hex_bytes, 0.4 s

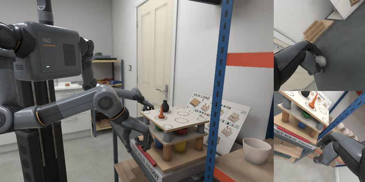R -1 324 521, 0 100 0, 97 0 25, 38, tips 17 20 124, 26 74 124, 6 74 125, -13 41 67. L 95 468 1226, 1 100 0, -97 1 -26, 45, tips 16 -17 124, 26 -78 125, 6 -78 125, -13 -40 66. Base. Camera 498, 0 21 98, 100 0 0

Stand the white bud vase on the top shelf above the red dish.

8008008008008008009B580080080080080080080080080080080080080480C808800800800A618017E78017F885280080083D800800800800800800800
